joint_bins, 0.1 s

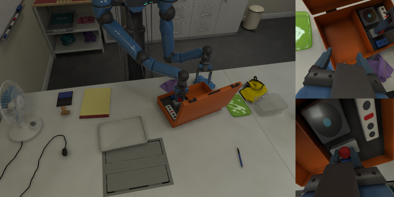R joints -48 48 45 0 -93 48, 491 243 77, 0 0 -100, 1 -100 0, 36. L joints 54 1 123 35 -108 -55, 396 442 137, 54 -17 -82, -30 -95 0, 80. Torso joints 618. Base. Camera 1444 -143 1182, -67 11 -74, 16 99 0

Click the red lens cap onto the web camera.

128 128 126 128 129 128 0 128 128 128 128 128 128 217 128 128 128 128
